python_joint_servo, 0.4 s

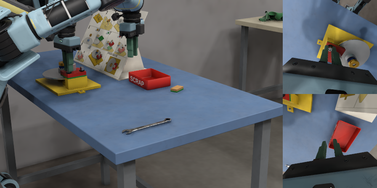R joints 147 24 -119 84 -62 78 110, 568 -149 132, -1 -1 -100, 87 50 -1, 22. L joints 130 4 -93 110 100 -85 116, 342 -59 92, 0 0 -100, -17 99 0, 12. Torso joints 380. Base. Camera -326 -1636 533, 50 81 -31, 84 -54 -2
right.servo_j([2.557, 0.419, -2.075, 1.458, -1.089, 1.364, 1.919])
right.gripper.move(0.022)
left.servo_j([2.276, 0.063, -1.616, 1.925, 1.744, -1.476, 2.018])
left.gripper.move(0.012)
torso.move(0.380)
base.move(0.000, 0.000, 0.000)

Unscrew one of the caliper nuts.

right.servo_j([2.547, 0.418, -2.080, 1.458, -1.092, 1.356, 1.918])
left.servo_j([2.317, 0.053, -1.666, 1.924, 1.768, -1.421, 2.835])
left.gripper.move(0.000)
torso.move(0.383)
